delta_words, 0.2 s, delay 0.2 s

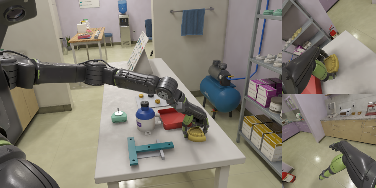R 23 169 74, 70 66 28, 37 0 -93, 96, tips 15 -12 123, 21 106 124, 4 106 125, -13 107 122, -28 104 102. L 180 481 678, 1 100 0, -99 1 -12, 35, tips 15 -11 124, 15 -77 125, 6 -44 65, -10 -41 58, -21 -40 52. Base. Camera 497, -2 41 91, 100 6 0

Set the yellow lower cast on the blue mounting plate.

R right 0t500500500i500500500r500500500 L left 2 up 28 away 3 close 15t502473495i503527493m500499498r500500499l500500500
